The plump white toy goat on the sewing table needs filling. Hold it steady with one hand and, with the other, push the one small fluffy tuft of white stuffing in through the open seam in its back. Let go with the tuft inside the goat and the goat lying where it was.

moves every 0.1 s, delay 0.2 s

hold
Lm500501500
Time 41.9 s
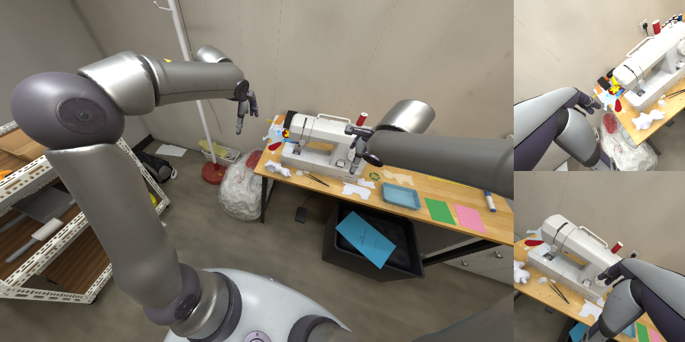C550 R584606354500600500543500591105t516488636i528615637m506616638r482616634 L491593388500600500458500409106t517512636i528385637m505384638r482384634

Lm500519500r501510502
Lm500542495r504541499
Lm500565476r506569479
Li500501500m500560461r505570459
Lr503543463
hold
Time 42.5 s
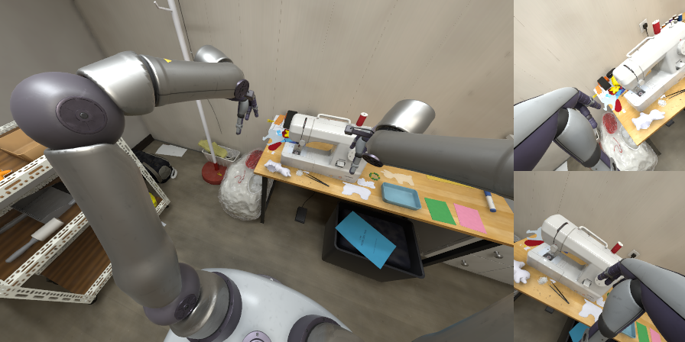C550 R584606354500600500543500591105t516488636i528615637m506616638r482616634 L491593388500600500458500409079t516512636i528385637m506449618r488450618

Lm500504494r500505490
Lt500499500i500501500r500504491
R498502500500499501500 L502503503501502501500r500503493
R495504500500499502500 L504507507503505503500t500497501i500501501
R489509501499498504500t500503501i500498501m500499500r500499500 L507512511506509505500i500502501
